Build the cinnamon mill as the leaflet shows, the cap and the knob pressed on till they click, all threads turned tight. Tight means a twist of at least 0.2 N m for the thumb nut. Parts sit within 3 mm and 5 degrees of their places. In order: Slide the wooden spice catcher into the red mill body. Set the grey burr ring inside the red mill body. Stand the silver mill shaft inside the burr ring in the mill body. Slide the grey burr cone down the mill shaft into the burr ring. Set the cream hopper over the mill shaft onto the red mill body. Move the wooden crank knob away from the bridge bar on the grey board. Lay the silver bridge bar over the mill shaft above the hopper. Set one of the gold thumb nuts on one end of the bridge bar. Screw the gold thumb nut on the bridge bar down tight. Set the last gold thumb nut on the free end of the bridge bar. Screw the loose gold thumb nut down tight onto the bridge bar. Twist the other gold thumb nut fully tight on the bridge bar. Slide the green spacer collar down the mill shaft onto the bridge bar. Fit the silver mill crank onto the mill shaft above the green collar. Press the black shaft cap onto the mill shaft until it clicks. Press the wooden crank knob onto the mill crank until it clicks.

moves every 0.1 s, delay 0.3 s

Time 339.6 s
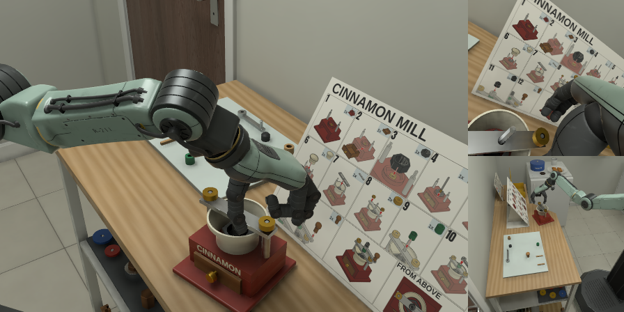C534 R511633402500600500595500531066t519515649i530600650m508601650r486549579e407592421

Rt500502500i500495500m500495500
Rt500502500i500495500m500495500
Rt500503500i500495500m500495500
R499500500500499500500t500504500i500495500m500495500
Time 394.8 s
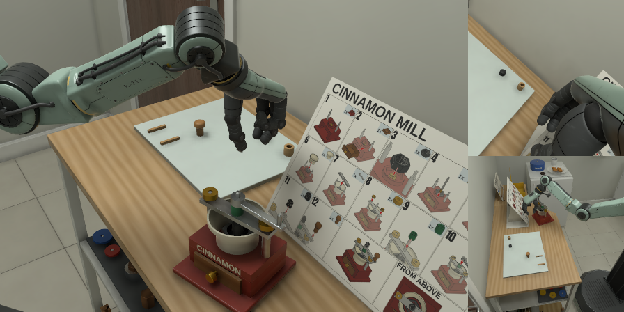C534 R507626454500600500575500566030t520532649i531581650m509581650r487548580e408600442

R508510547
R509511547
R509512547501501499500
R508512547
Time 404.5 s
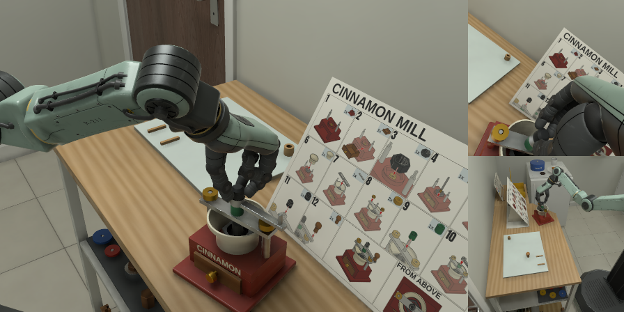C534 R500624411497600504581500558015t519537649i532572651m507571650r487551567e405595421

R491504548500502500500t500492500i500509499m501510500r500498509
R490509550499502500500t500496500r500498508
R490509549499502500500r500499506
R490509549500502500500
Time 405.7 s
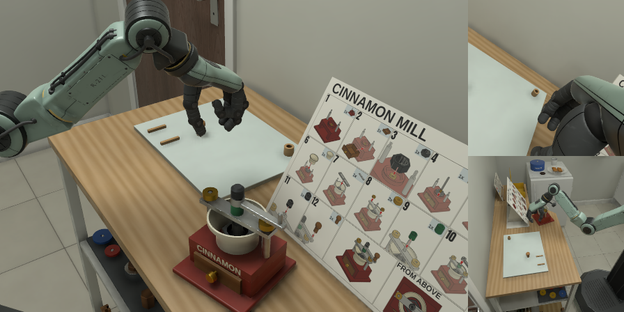C534 R488627467499600502587500550036t519528648i531584650m508584650r487549579e394619452

R490508550500502500500
R490509550500503500500
R490509549
R491508547500502499500
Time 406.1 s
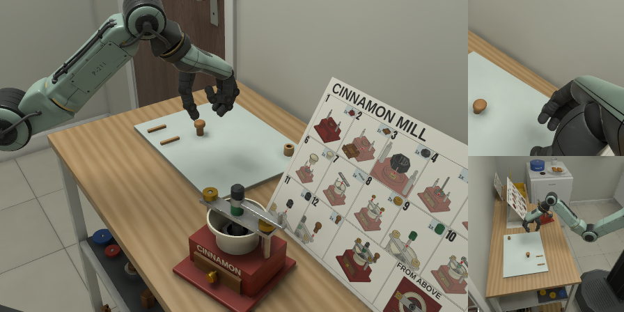C534 R483631492499600501589500546036t520528648i531584650m508584650r487549579e389623464

R491508543500502499500
R493506533500501500500
R496503521500501500500
R499501510
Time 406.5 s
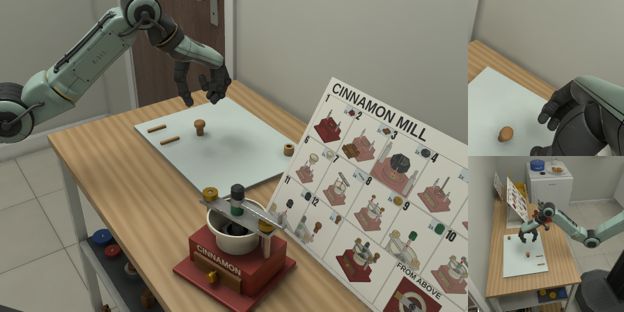C534 R478635513500600500590500543036t520528648i531584650m508584650r487549579e384625474

hold
hold
hold
R499506500
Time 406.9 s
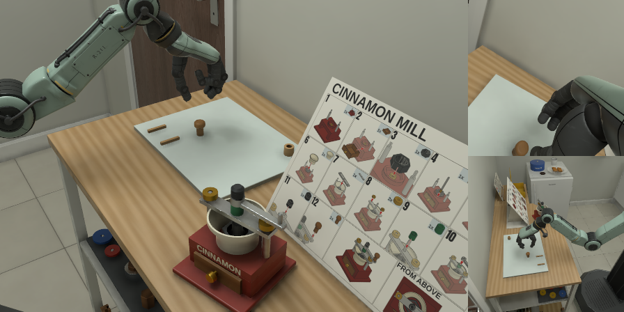C534 R477637521500600500591500542036t520528648i531584650m508584650r487549579e383625479

R499513500
R500522500
R500529499
R499532499
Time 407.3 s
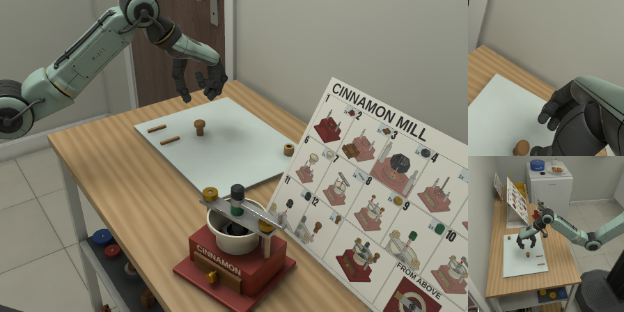C534 R476638521500600500591500542036t520528648i531584650m508584650r487549579e382625479

R500529500
R500522500
R500514500
R499507500
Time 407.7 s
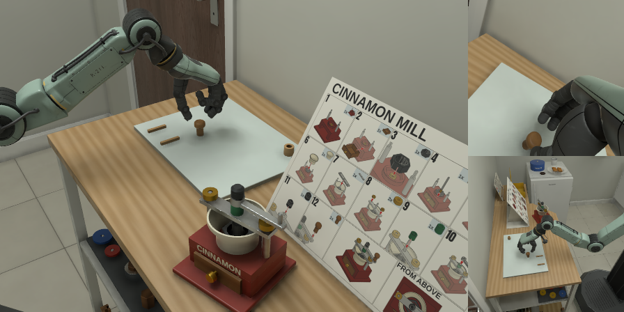C534 R476651521500600500591500542036t520528648i531584650m508584650r487549579e378629477

hold
hold
hold
Rt500501500i500499500m500499500
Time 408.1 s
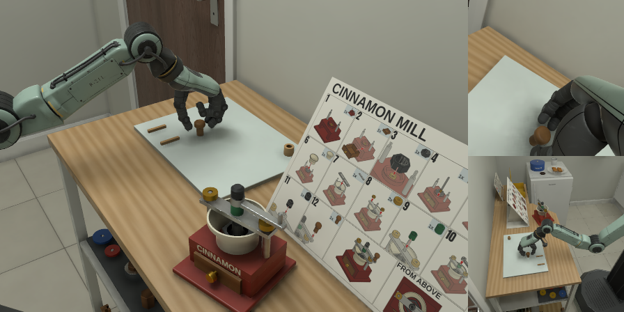C534 R476657521500600500591500542036t520528648i531584650m508584650r487549579e375630476

Rt500504500i500496500m500495500
Rt500504500
Rt500504500i500496500m500495500
Rt500503500i500496500m500495500
Rt500503500i500496500m500495500
Rt500503500i500496500m500495500
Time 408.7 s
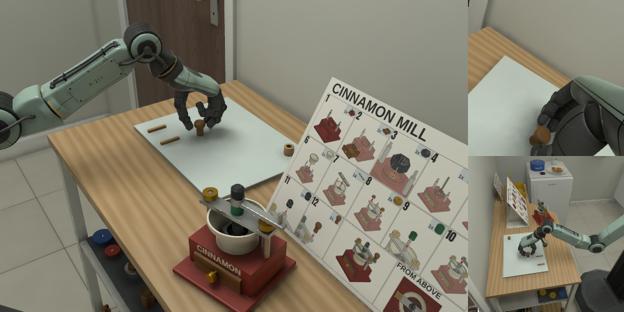C534 R476657521500600500591500542029t520532648i531580650m508580650r487549579e375630476

Rt499504500i500496500m500495500
Rt499499500i500495500m500501500
Rt500505499i499499500m500498499
Rt501512497i499497499m499495498r500500497
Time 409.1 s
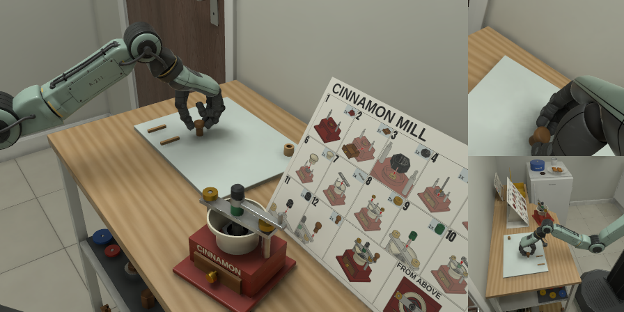C534 R476657521500600500591500542021t520534649i531576650m508574650r487549579e375630476

Rt502512497
R500499500i499496498r500500496
R500491500t501510498i499494498m500494498r500500497
R501483497r500500497
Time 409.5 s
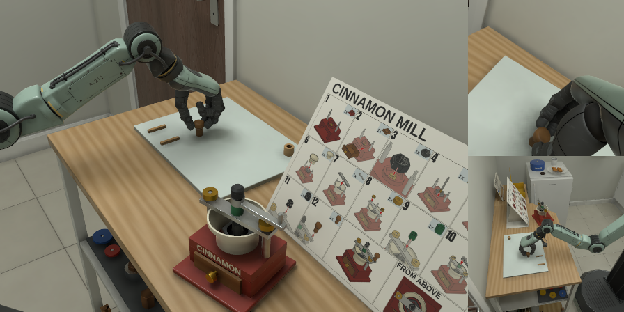C534 R476656521500600500591500542019t519535649i530575650m508573650r487549578e375630476

R505478484r500500497
R509478469t501511497m500495498r500501497
R513479459r500501497
R514481456
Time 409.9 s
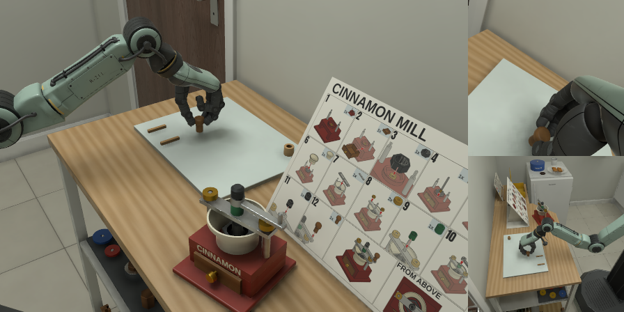C534 R476653521500600500591500542018t520536649i530574650m508572650r487549574e376630477

R514482455500501500500r500501497
R514481455t501513497i499493498m500494498
R513481455t501514496r500501498
R514482454t501515496i499492498m500493497r499501499
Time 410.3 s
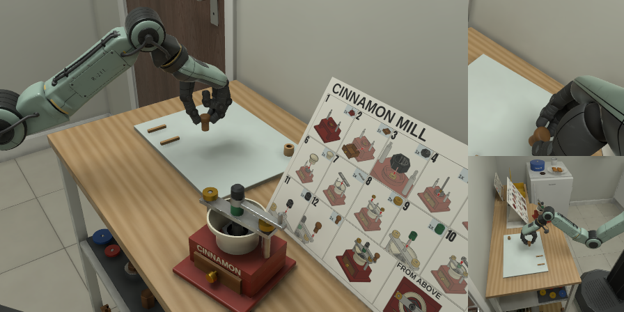C534 R482643504500600500591500542018t520536649i530574650m508572650r487550570e382627471

R514482454499501501500
R514481455r500501500
R513482455
R513483455500501500500
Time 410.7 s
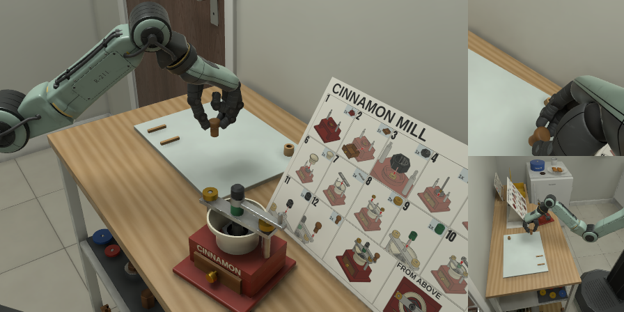C534 R488635484501600500591499541018t520537649i531574650m508572650r486551568e389623462

R514484454
R515484454
R514485454500501499500
R514486453
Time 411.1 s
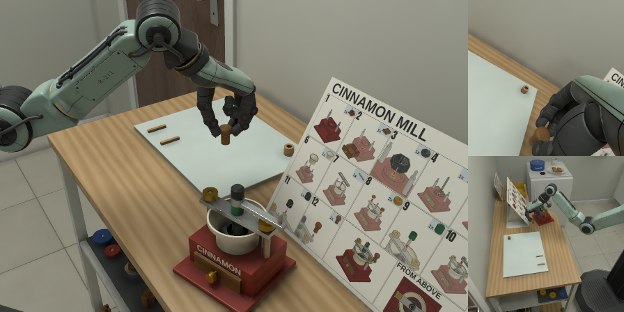C534 R495627463500600500592500540017t520536649i531574650m508572650r486552568e397616452

R514487453
R514488453499501500500
R514489453
R514488453
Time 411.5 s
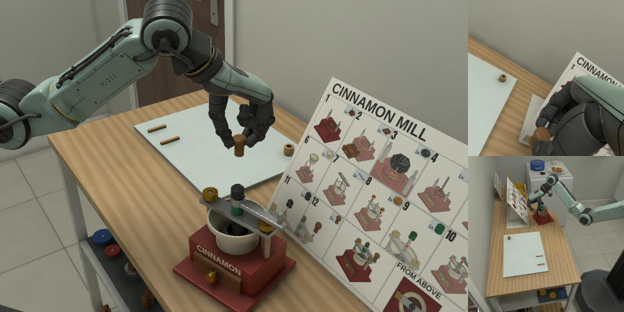C534 R501621445500600500592500539017t520536649i531574650m508572650r486552568e403607441

R514488453500501499500
R514488453
R513488455500502499500
R512489460500503499500
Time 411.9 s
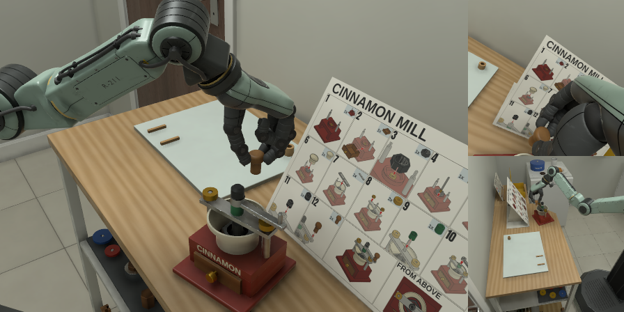C534 R507616424500600500592500538017t520536649i531574650m508572650r486552568e409594430

R508496474
R504503487499501500500
R502504496
R501501500
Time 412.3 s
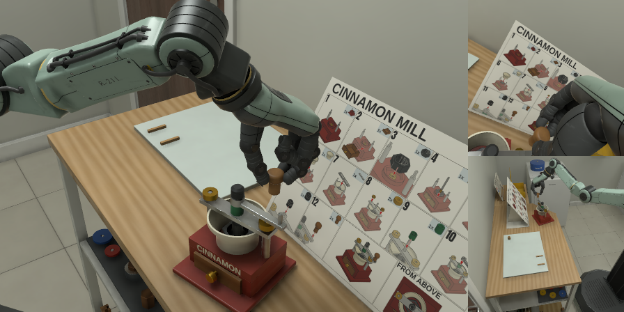C534 R514611401500600501593500536017t520536649i531574650m508572650r486552568e413578419

hold
hold
R500501501
R501504501500500499500
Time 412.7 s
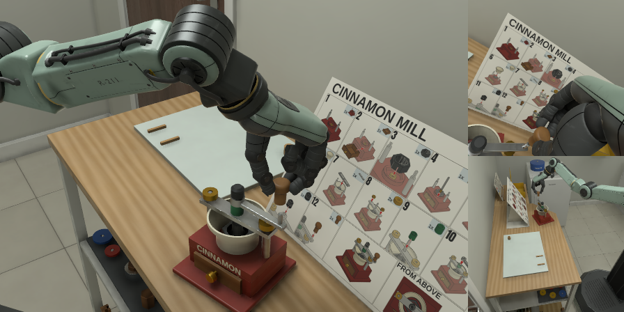C534 R516612398499600500594500535017t520536649i531574650m508572650r486552568e413574417

R501505500
R500505499
R499505500499500499500
R499506500
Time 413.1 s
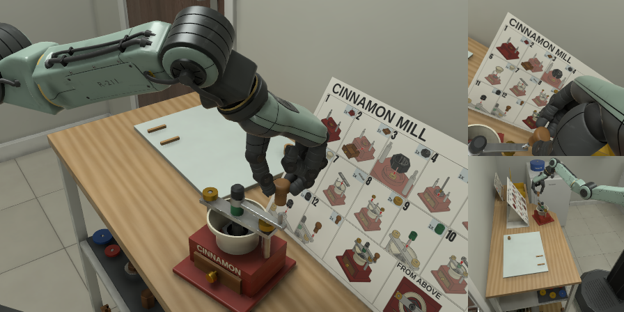C534 R516612398500600500594500535017t520536649i531574650m508572650r486552568e413575417

R500505500
R501503500
R500503500
R500503500
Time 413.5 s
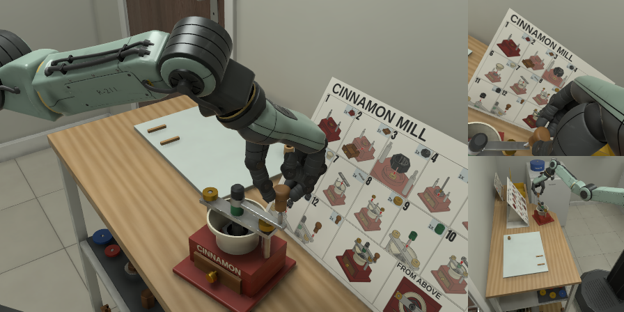C534 R516615398501600499594499535017t520536649i531574650m508572650r486552568e412577418

R500503500
R500503501
R499504501
R499504500
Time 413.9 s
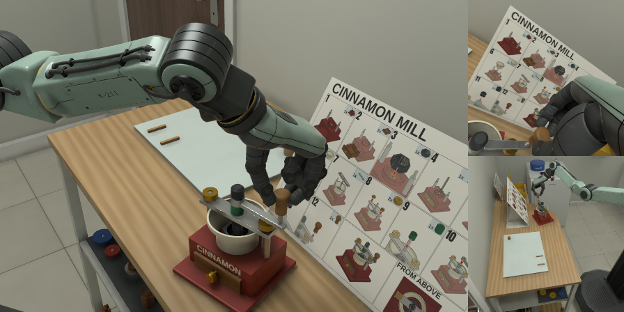C534 R516617398501600499594499535017t520536649i531574650m508572650r486552568e412577418

R500504500
R500504500
R500505501
R500505501
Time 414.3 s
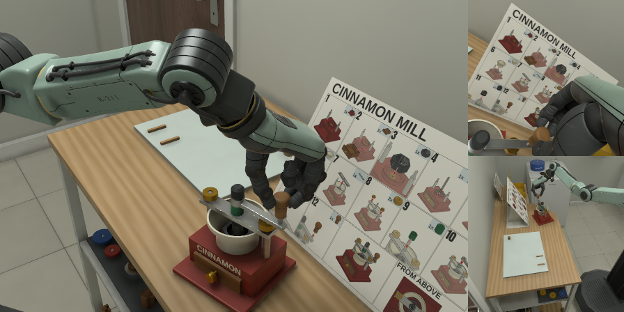C534 R516618398501600499594499535017t520536649i531574650m508572650r486552568e412578418

R500505500
R500505500
R500504500
hold
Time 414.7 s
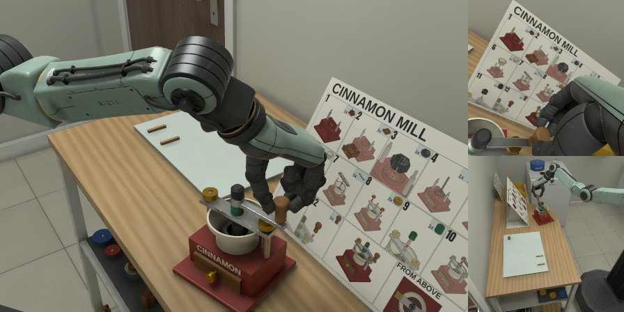C534 R516620398501600499594499535017t520536649i531574650m508572650r486552568e412579418

hold
R500504500t503518495i498490497m499492497
R500506500t504528490i498485495m499487495
R499508501t504531488i497484494m499485493
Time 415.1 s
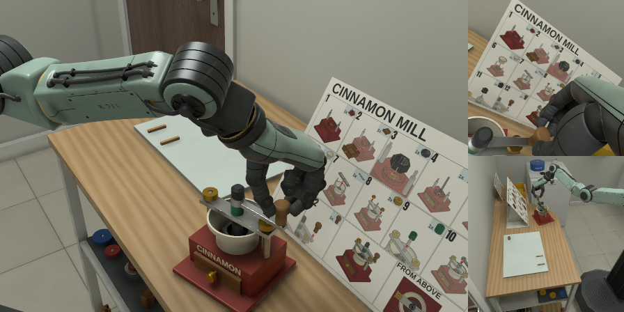C534 R516622398502600499594499535017t520537649i531574650m508572650r486552568e412579418

R499509501t504532488i497483494m499484493
R499510501i497482493
R499512501
hold
